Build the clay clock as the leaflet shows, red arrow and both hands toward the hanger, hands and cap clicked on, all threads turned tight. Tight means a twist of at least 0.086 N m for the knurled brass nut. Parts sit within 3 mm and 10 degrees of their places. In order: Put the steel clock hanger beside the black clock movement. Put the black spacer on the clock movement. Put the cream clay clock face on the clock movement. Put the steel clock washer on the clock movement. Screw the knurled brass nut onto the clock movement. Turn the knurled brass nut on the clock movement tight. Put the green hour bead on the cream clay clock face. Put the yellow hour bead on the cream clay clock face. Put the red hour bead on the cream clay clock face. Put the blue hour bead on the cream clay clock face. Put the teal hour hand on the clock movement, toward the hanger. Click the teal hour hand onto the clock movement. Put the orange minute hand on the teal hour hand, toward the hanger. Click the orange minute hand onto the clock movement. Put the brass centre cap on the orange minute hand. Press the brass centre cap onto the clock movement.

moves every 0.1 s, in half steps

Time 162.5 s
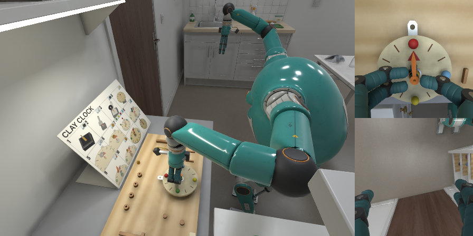C537 R576591572500600500463500407126t500425646i512574647m488574647e643565565 L495640351500600500526500597014t500516629i512485631m488485631e552572304

Li500505500m500505500
Lt500499499i500502499m500501499
Lt500495496i500505497m500504497
Lt500500499i500502499m500502499
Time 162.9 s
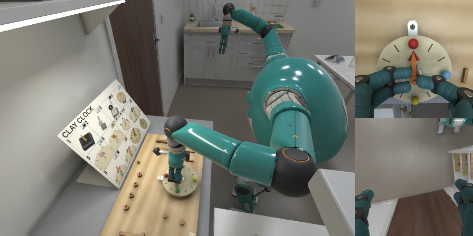C537 R576591572500600500463500407126t500425646i512574647m488574647e643565565 L495640351500600500526500597004t500511628i512490630m488489630e552572304

Lt500497498i500504498m500505498
Lt500501503i500499502m500500502
L500502500t500499500i500501500m500501500
L500508500t500501502i500498502m500498502
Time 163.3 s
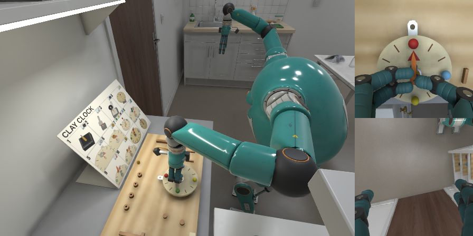C537 R576591572500600500463500407126t500425646i512574647m488574647e643565565 L495641351500600500526500597001t500510628i512492630m488492630e552572304

L502512499t500501501
L500510500
L502512499i500499500
L502516499
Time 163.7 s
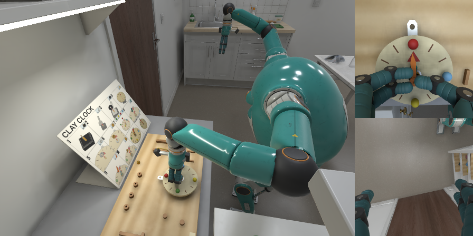C537 R576591572500600500463500407126t500425646i512574647m488574647e643565565 L495642351499600500526500597001t500509628i512491630m488491629e552572305

L502518499t500502502m500498502
hold
L502510499t500503503m500498503
L502502499t500501502m500499502
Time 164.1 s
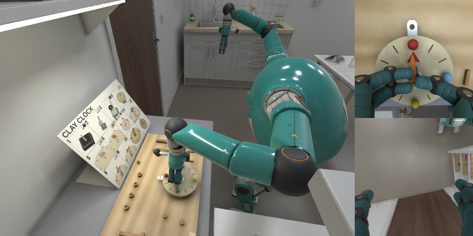C537 R576591572500600500463500407126t500425646i512574647m488574647e643565565 L495642352500600500526500597001t500509628i512491630m488491629e552572305

L502496499t500502502m500498502
L502490499t500505501i500496500m500495501
L500488500t500508501i500493500m500493501
Lt500507500i500493500m500493500
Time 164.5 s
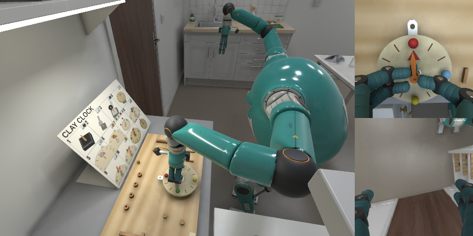C537 R576591572500600500463500407126t500425646i512574647m488574647e643565565 L495640351500600500526500597012t500515629i512486630m488486631e552573304

hold
Lt500502500
hold
L493496504
L480488512
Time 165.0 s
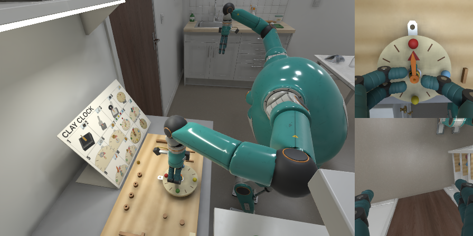C537 R576591572500600500463500407126t500425646i512574647m488574647e643565565 L495640351500600500526500597018t500518629i512483630m488483630e551572305

L457486526500492500500t500499500i500501500m500501500
L435494540500482500500
L420504549500474500500
L414508555500470500500m500501500
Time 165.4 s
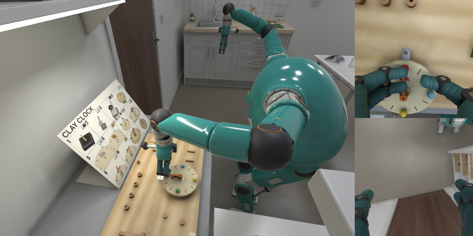C537 R576591572500600500463500407126t500425646i512574647m488574647e643565565 L482639359500600500515500599017t500518629i512484630m488483630e539562316

L412508556500468500500e426464597
L411508554499468503500
L415510552499468503500
L417506553501468502500
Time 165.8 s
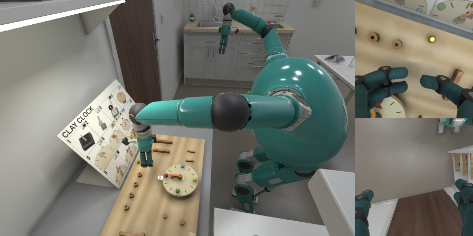C537 R576591572500600500463500407126t500425646i512574647m488574647e643565565 L463640371500600500491500600016t500518629i512484630m488484630e524557338

L433506543501472502500
L450504533501480502500
L469502519501488502500
hold
